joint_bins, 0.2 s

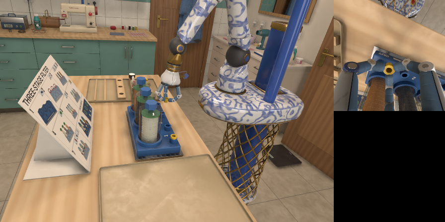R joints -21 17 -16 134 9 23 -83, 407 33 88, 12 -1 -99, 15 99 1, 19, tips 0 -20 132, 16 9 132, -13 7 131. Torso joints 591. Base. Camera 694 920 552, -28 -83 -49, -96 27 9

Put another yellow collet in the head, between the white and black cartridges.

83 129 118 127 123 124 198 8 128 128 128 128 128 128 128 128 128 128 128 128 128
